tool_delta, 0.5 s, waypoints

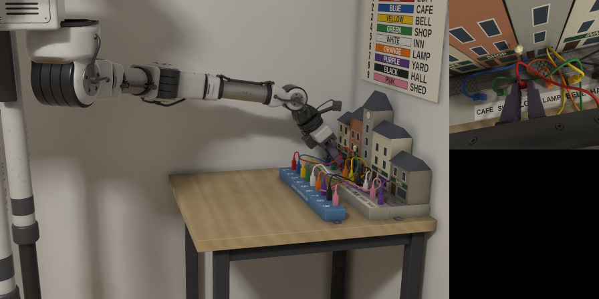R 314 443 1579, 59 79 13, 22 -1 -97, 11. Base. Camera 517, 0 25 97, 100 0 0

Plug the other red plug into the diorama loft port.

R491498509500500500489
